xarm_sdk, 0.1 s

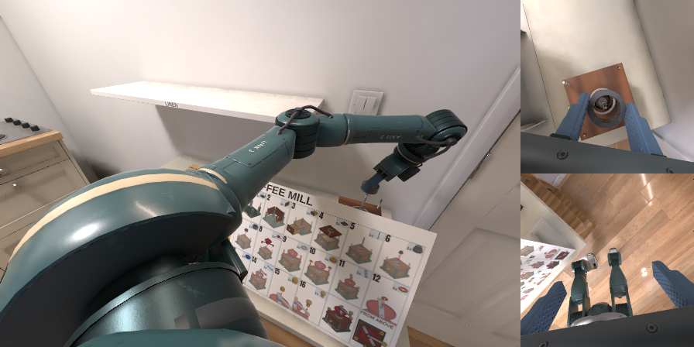R 391 -143 418, 0 0 -100, 0 -100 0, 110. L 591 269 221, -2 39 -92, 100 4 0, 45. Base. Head 57 34. Camera 77 74 557, 45 69 -56, 84 -54 0
right.set_servo_cartesian([391.2, -142.8, 418.1, -180.0, 0.0, 0.0])
right.set_gripper_position(850)
left.set_servo_cartesian([591.5, 268.8, 220.8, -180.0, -22.9, 92.5])
left.set_gripper_position(347)
base.move(0.0, 0.0, 0.0)
head.move(57.2, 34.3)

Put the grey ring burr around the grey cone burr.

right.set_servo_cartesian([391.3, -142.8, 418.1, -180.0, 0.0, 0.0])
left.set_servo_cartesian([591.3, 268.6, 185.0, -180.0, -23.0, 92.5])
left.set_gripper_position(274)
base.move(0.1, -0.1, 0.0)
